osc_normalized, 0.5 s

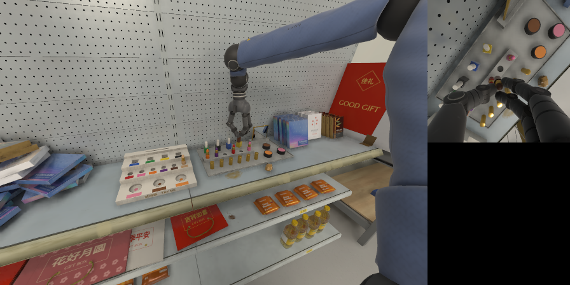R 750 -371 140, -3 -6 -100, -81 -59 6, 0, tips 0 -14 175, 15 14 178, -15 3 175. Base. Head -18 28. Camera 143 -35 451, 84 -27 -47, -31 -95 0

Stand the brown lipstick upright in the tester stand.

[-0.077, 0.636, 0.290, -0.020, -0.012, 0.038, 1.00, 0.000, 0.000, 0.000, 0.000, 0.000, 0.000, 0.000, 0.000, 0.000, 0.000, 0.000, 0.000, 0.000, 0.000]
